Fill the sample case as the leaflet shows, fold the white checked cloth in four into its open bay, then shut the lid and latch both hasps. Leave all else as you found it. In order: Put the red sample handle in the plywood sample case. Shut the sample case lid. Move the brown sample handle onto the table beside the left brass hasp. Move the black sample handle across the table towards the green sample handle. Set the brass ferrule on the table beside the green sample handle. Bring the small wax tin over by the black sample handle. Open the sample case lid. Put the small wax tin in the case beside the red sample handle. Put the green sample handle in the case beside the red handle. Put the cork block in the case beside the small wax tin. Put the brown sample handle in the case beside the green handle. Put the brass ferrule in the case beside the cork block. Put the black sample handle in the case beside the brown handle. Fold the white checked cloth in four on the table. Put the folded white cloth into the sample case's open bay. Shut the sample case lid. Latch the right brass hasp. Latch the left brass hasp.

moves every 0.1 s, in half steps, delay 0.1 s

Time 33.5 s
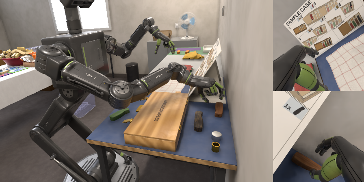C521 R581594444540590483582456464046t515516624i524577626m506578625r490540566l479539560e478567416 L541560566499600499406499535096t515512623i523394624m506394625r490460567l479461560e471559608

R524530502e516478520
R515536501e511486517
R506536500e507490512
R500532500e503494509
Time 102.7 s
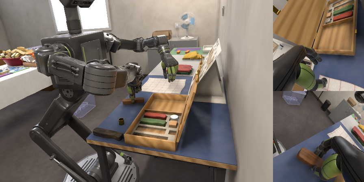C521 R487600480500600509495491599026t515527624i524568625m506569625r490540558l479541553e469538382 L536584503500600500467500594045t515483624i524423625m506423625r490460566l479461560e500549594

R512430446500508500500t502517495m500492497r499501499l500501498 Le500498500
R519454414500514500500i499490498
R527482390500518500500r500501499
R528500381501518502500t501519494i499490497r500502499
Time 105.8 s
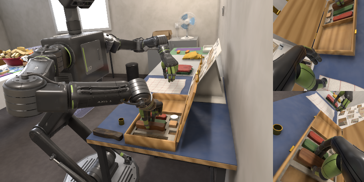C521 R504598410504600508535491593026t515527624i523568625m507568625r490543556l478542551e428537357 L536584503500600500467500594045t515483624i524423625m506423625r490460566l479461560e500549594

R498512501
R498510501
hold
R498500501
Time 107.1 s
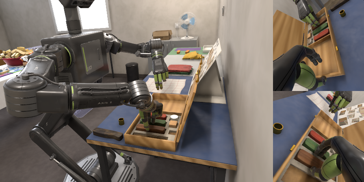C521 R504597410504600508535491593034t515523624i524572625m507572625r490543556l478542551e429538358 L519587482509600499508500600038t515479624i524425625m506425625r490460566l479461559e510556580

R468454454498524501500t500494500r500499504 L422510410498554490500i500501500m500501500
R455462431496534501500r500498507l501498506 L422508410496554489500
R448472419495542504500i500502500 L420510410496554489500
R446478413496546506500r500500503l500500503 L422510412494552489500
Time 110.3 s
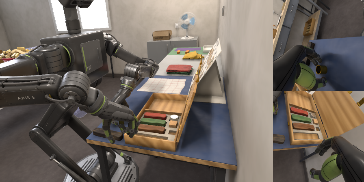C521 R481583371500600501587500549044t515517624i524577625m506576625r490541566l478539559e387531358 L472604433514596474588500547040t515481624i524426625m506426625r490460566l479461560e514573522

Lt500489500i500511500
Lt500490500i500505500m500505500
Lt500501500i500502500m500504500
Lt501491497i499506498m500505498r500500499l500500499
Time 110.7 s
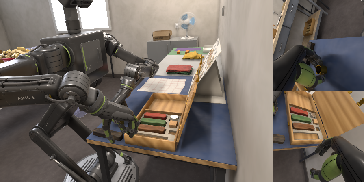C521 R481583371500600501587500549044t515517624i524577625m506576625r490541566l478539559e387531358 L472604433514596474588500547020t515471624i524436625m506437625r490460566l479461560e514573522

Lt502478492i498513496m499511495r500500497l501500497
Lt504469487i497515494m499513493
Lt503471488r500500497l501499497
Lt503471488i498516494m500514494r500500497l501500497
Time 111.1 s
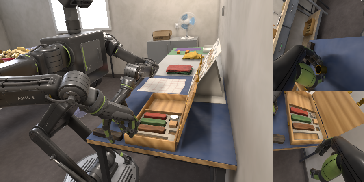C521 R481583371500600501587500549044t515517624i524577625m506576625r490541566l478539559e387531358 L472604433514596474588500547016t515469623i524437625m505439624r490460563l479461558e514573522

hold
Lt503473489i498516495m500513494r500500497l500500498
Lt503474490i497515495l500500498
L499494503t502477492i497513496m499512495r500499497l500500498
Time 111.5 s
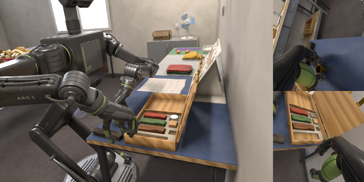C521 R481583371500600501587500550044t515517624i524577625m506576625r490541566l478539559e387531358 L472604433514596474588500547016t515469623i525438625m506439625r490460560l479461555e514573522

L499474503t502478492m500511495l500499498
L504452499t502480493i498512496m500510496
L523436487500494500500t502480493i498511496r499499499l500499499
L548432474500486500500t502481493m499509496r499499499l500499499
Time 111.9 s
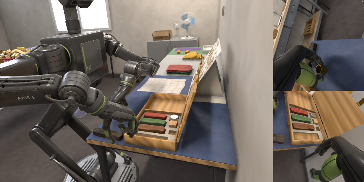C521 R481583371500600501587500550044t515517624i524577625m506576625r490541566l478539559e387531358 L473599433514596474588500547016t515469624i524437625m506439625r491459557l479460552e515570521

L576454457498476501500t501482494
L596482447500470500500r500499499l500499499
L605496444500470500500t502480493i498512496m500510496e504476477
L604496442499470498500
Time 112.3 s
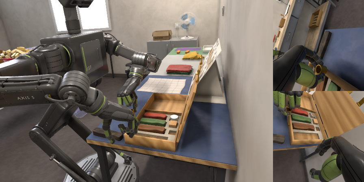C521 R481583371500600501587500549044t515517624i524577625m506576625r490541566l478539559e387531358 L488590424517596477580500560016t515470624i524437625m506439625r490458556l478458551e517564517

L604496442497468499500t502478493
L602496443497468499500
L598500447499472498500
L585508453499476498500e493470458
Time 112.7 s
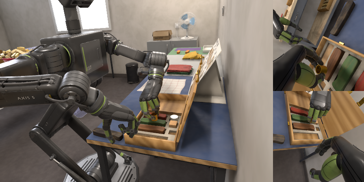C521 R481583371500600501587500550044t515517624i524577625m506576625r490541566l478539559e387531358 L511590411522596482564500577016t515469624i524438625m506439625r490457556l478458551e517559509

L555526471497482499500t502480493e498476473
L527538488e499490492
L508526499499498496500
L501508502
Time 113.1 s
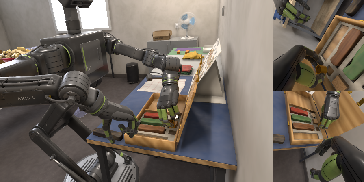C521 R481583371500600501587500549044t515517624i524577625m506576625r490541566l478539559e387531358 L524595404524596485554500584016t515469624i524438625m506439625r490457556l478458551e516554504

Lt502481494i498511497m500509496
hold
L499500503
L500504500503500507500t502482494i498510496
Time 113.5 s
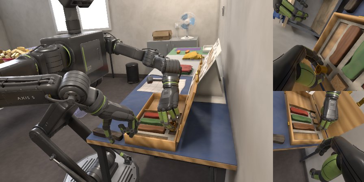C521 R481583371500600501587500550044t515517624i524577625m506576625r490541566l478539559e387531358 L524597404525596485553499585016t515470624i524437625m506439625r490457556l478458551e516554504

L502506499507500512500m499508496e493488475
L499508498505500509500t502483495m499508497
L498510501t502482494i498510497e499492492
L499510503t502480493i498511496m500509496e502492499
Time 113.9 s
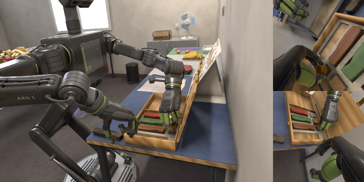C521 R481583371500600501587500549044t515517624i524577625m506576625r490541566l478539559e387531358 L524598403519597488553500585016t515470624i524437625m506439625r490457556l478458551e515553501

L501506504e502492499
L500506504e501494497
L499506503t502479493e501494497
L499506503t502479492i498512496m500510496e500494496
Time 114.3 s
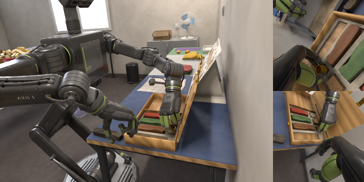C521 R481583371500600501587500550044t515517624i524577625m506576625r490541566l478539559e387531358 L524601404519597488553500585016t515470624i524437625m506439625r490457556l478458551e516552501

L499506503e500496494
Le500496494
L499502503
hold
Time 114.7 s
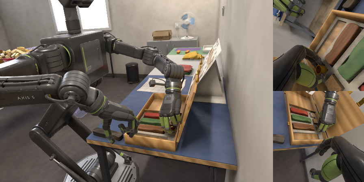C521 R481583371500600500587500550044t515517624i524577625m506576625r490541566l478539559e387531358 L525602404519597488553500585016t515470624i523438625m506439625r490457556l478458551e516550501

hold
L499498503
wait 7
R490502519503492503500t500497500i500503500m500503500 Lt501484495i499508498m499507497
R482508537508482505500 Lt500495499i500502499m500502499
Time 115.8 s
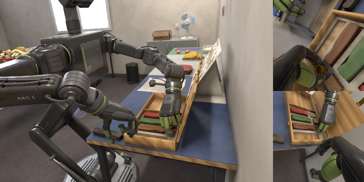C521 R481583371500600501587500550044t515517624i524577625m506576625r490541566l478539559e387531358 L525602404519597488553500585016t515470624i523438625m506439625r490457556l478458551e516550501

R473512553514474510500 Lt500501500i500499500m500499500
R467514566516468513500 L498494501t500503500i500496500m501497500e501488497
R462518576517462517500 L499474503t500503500m500497500e506472500
R462520580518460519500 L500452513500498500500t500499500i500499500m500499500e514462510
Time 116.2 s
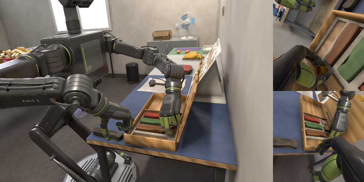C521 R475586382493599509577500564050t515515624i524579625m507579625r490541566l478539559e388532358 L524602404519597488553500585020t515473624i524437625m506438625r490457556l478458551e516550501

R464518575516462520500 L505448547501488502500t500507500i500492500m500490500r500501502l500501501
R468516568513466517500 L510460584502478506500t500509500i500489500m500487500r500501504l500502504
R475516554509474514500 L515472610501472508500l501503504
R482516539506484511500 L515482620503468507500t500505500r500501506l501501505
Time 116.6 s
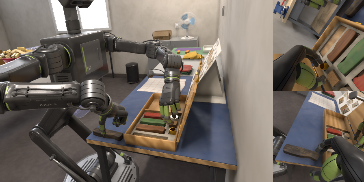C521 R467590397476596516556500583050t515515624i524579625m507579625r490541566l478539559e396533356 L525593413518598491546500589035t515478624i524428625m507428625r490458558l478459552e522543512

R490510519504492505500 L516488624503466507500e520480623
R496502506 L514488625503468507500r500501505l500500503e509480622
L514488625501468508500r500500502e498484622
L515490627502468510500r500500502l500500502
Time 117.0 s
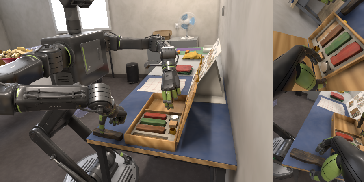C521 R465592402470594517549500587050t515515624i524580625m507579625r490541566l478539559e399534356 L529590439515599496524500597045t515483624i524424625m506423625r490460564l479461557e527539539

L517488626502466510500
L517488626502466510500
L517488626501468508500
L517488626501468508500
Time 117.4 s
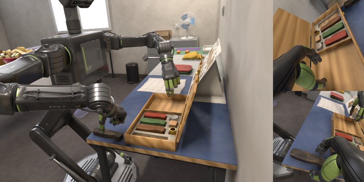C521 R465592402470594517549500587050t515515624i524580625m507579625r490541566l478539559e399534356 L532588466509600499499501600045t515483624i524424625m506423625r490460566l478461559e522537565

L514490625499468509500e438486604
L513490621499470509500e432482598
L513490604498474507500
L509492582500480506500
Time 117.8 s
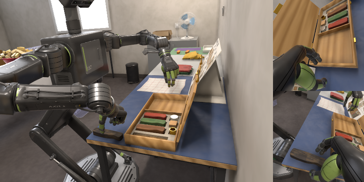C521 R465592402470594517549500587050t515515624i524580625m507579625r490541566l478539559e399534356 L535586492503600500476501597045t515483624i524424625m506423625r490460566l478461559e509535588

L505494547501488504500
L502498516
L500500500500500500500
hold
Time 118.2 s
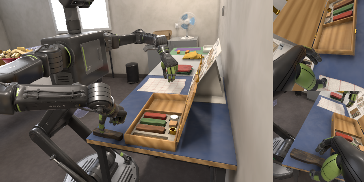C521 R465592403470594517549500587050t515515624i524580625m507579625r490541566l478539559e399534356 L536585503500600500466500594045t515483624i524424625m506423625r490460566l478461559e501534596

hold
R482498509500496500500
R466498517500492500500
R459500522500490500500
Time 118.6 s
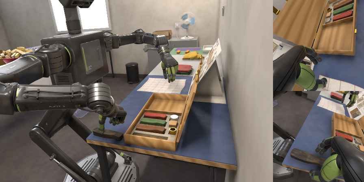C521 R463592403470594516548500588050t515515624i524580625m507579625r490541566l478539559e398534356 L536585503500600500466500594045t515483624i524424625m506423625r490460566l478461559e501534596

R463500520500492500500
R477498513
R491498503
hold
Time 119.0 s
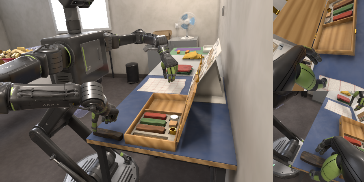C521 R456592407470594514543500590050t515515624i524580625m507579625r490541566l478539559e394533357 L536585503500600500466500594045t515483624i524424625m506423625r490460566l478461559e501534596

hold
R499508515
R498520529501498502500
R498530529
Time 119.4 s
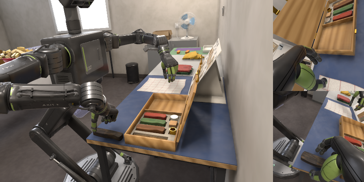C521 R456593408469594515543500590050t515515624i524580625m507579625r490541566l478539559e394534357 L536585503500600500466500594045t515483624i524424625m506423625r490460566l478461559e501534596

R499536522500500500500
R500538511
R499536503
R500522500
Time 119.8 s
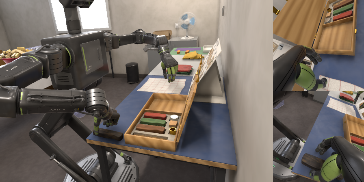C521 R456601412468594514543500590050t515515624i524580625m507579625r490541566l478539559e397536356 L536585503500600500466500594045t515483624i524424625m506423625r490460566l478461559e501534596

R498506501
hold
Rt500507500i500494500m500495500
Rt500513500i500488500m500489500
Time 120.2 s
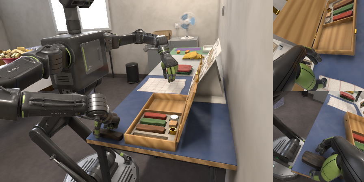C521 R456604412469594514543500590050t515515624i524580625m507579625r490541566l478539559e398536356 L536585503500600500466500594045t515483624i524424625m506423625r490460566l478461559e501534596

Ri500488500m500489500
Rt500501500i500499500m500499500
Rt501512497i499496499m500496498r500500498l501500499
Rt502525492i498490497m499490496r500500497l501500497
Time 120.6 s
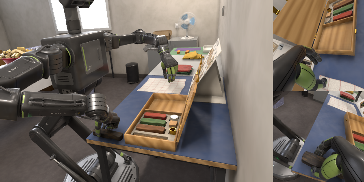C521 R456604412469594514543500590031t515524624i524570625m507570625r490541566l478539559e398536356 L536585503500600500466500594045t515483624i524424625m506423625r490460566l478461559e501534596

Rt503532488i498484495m499485494
Rt503529489r500500497
Rt503530489i499482495m499483494r500500497l500500498
Rl500500498
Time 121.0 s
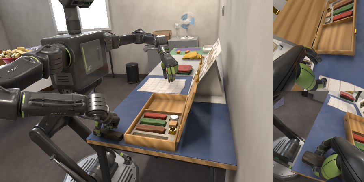C521 R456604412469594514543500590027t515528623i523570625m506570624r490541563l479540557e398536356 L536585503500600500466500594045t515483624i524424625m506423625r490460566l478461559e501534596

Rr500500497l500501498
R501494502t503529489i498485496m500486495l500501498
R501476504500498500500t503527490i498486496r500501497l500501498
R501458508500492500500t503526491i498487497m500487496l500501498
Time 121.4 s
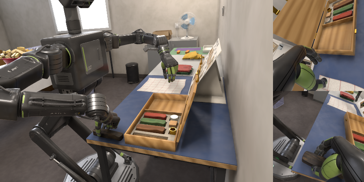C521 R456604412469594514543500590027t515527624i524569625m506569624r490540560l479540554e398536356 L536585503500600500466500594045t515483624i524424625m506423625r490460566l478461559e501534596

R506452521500476500500t502525492m500488496r500501498l500501498e537492495
R513460534500460500500t502524492i499487497r500501498
R517478541500452500500t502523493
R516496543500450500500t502522493i499488497m499489496r499501499
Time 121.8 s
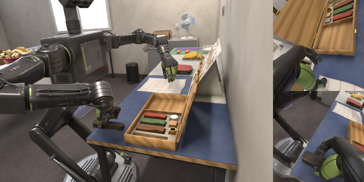C521 R457595416467594509527500596028t515527624i523569625m507570625r490542557l478542551e405535355 L536585503500600500466500594045t515483624i524424625m506423625r490460566l478461559e501534596

R512516538500456500500i499489497r499501499
R508530527500468500500t502521493
R502540516502482499500
R500540506501492497500t502522493
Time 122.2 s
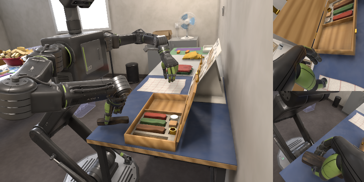C521 R460598424465594498495500600028t515526624i524569625m506570625r490543556l478542551e424539357 L536585503500600500466500594045t515483624i524424625m506423625r490460566l478461559e501534596

R498526501
Rt503524493i498488497
hold
hold
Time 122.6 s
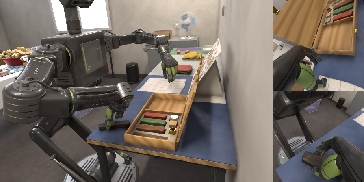C521 R461604424466594497492500600028t515526624i524569625m506570625r490543556l478542551e426541357 L536585503500600500466500594045t515483624i524424625m506423625r490460566l478461559e501534596

R498498501t501512497i500494498m500494498
Rt500500499i501500500m500499500
Rt500498500i500502500m500502500
Rt500496500i500504500m500504500
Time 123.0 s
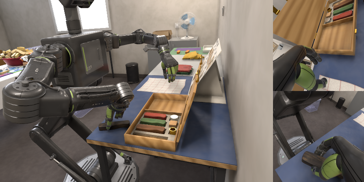C521 R461604424466594497492500600029t515525624i524569625m506570625r490543556l478542551e426541357 L536585503500600500466500594045t515483624i524424625m506423625r490460566l478461559e501534596

Rt500494500i500506500m500506500r500499502l500499501
Rt500494500i500504500r501497503l500500503
Rt500496500m500502500r500498506l500499503
Rr500499504l501497504
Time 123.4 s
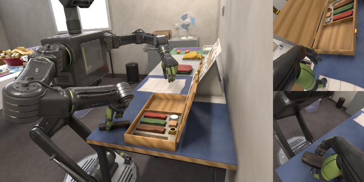C521 R461604424466594497492500600041t514519624i524575625m506576625r490541558l478541552e426541357 L536585503500600500466500594045t515483624i524424625m506423625r490460566l478461559e501534596

R498488501l501498505e504488500
R498468501r500500502
R508450499500500494500i500501500r500500502l500501503
R522440496499500485500r500500502l500500502
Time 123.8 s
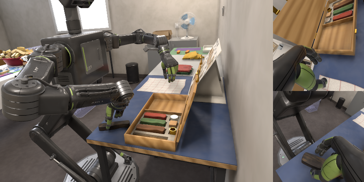C521 R461601424466594497492500600043t514518624i524575625m506576625r490540562l479539558e426539357 L536585503500600500466500594045t515483624i524424625m506423625r490460566l478461559e501534596

R538448492498500473500r500500502
R552474489499500462500r500500502
R553494489501498461500
R543500490500498470500r500500501
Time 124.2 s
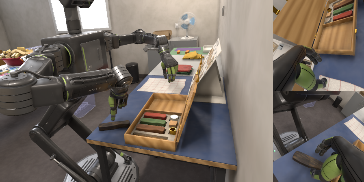C521 R469591423485599496492502600043t514518624i524576625m506576625r490540565l478539560e423535356 L536585503500600500466500594045t515483624i524424625m506423625r490460566l478461559e501534596

R528498494499500481500
R510498498500500489500
hold
hold
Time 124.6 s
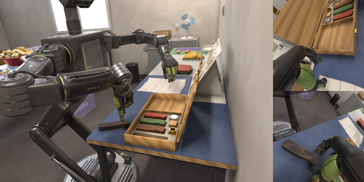C521 R477592421500600496492504600043t514518624i524576625m506576625r490540566l478539560e422536356 L536585503500600500466500594045t515483624i524424625m506423625r490460566l478461559e501534596

hold
hold
R492508514
R486520526500498500500
